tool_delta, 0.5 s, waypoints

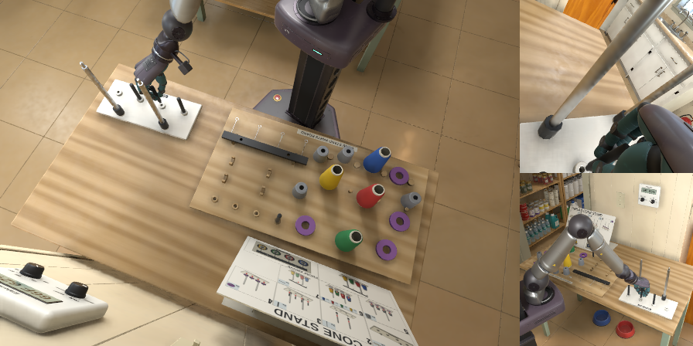R -302 788 537, -6 100 -3, -88 -6 -48, 2, tips 16 38 124, 21 54 126, 4 55 126, -13 49 122, -28 51 110. Base. Camera 871, 2 94 34, 100 -2 0

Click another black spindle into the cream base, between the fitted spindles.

R501500501500500500498t502514495i499491496m500493496r500501500l500500500 B500500500
